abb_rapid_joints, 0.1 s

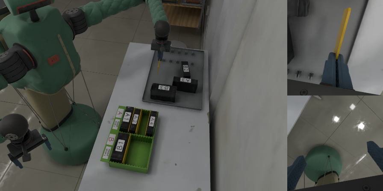R joints 109 92 -92 131 101 -103 59, 485 -498 234, 0 0 -100, -32 -95 0, 110. L joints 97 71 -90 125 95 -94 -16, 606 356 176, 0 0 -100, -95 -33 0, 2. Torso joints 525. Camera 1077 -667 1104, -33 58 -75, 86 50 1
T_ROB_R: MoveAbsJ [108.5,92.3,-92.0,131.4,100.6,-102.6,59.1], vmax, fine, tool0;
T_ROB_R: g_MoveTo 110.0;
T_ROB_L: MoveAbsJ [97.0,70.7,-90.2,125.2,95.3,-93.8,-16.3], vmax, fine, tool0;
T_ROB_L: g_MoveTo 1.7;
Set_torso [524.5];

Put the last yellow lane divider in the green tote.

T_ROB_R: MoveAbsJ [108.7,92.3,-91.9,131.4,100.8,-102.8,59.1], vmax, fine, tool0;
T_ROB_L: MoveAbsJ [98.1,64.4,-91.6,124.2,95.9,-92.4,-11.0], vmax, fine, tool0;
T_ROB_L: g_MoveTo 0.1;
Set_torso [523.0];
